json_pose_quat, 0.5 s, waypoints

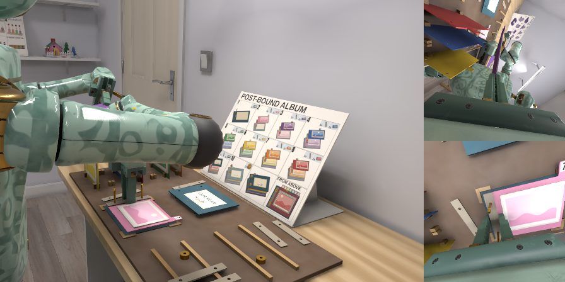R 395 57 31, 0 0 -100, 0 -100 0, 21. L 423 322 219, -20 -95 -25, 20 -29 94, 1. Camera 111 -741 401, 53 81 -25, 84 -54 5
{"right": {"position": [0.395, 0.057, 0.031], "rotation": [0.002, 1.000, 0.002, 0.001], "gripper": 0.021}, "left": {"position": [0.423, 0.322, 0.219], "rotation": [0.596, 0.790, 0.017, -0.142], "gripper": 0.001}}

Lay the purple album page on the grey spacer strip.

{"right": {"position": [0.399, 0.048, 0.091], "rotation": [-0.015, 0.994, 0.107, 0.014], "gripper": 0.060}, "left": {"position": [0.423, 0.321, 0.220], "gripper": 0.000}}
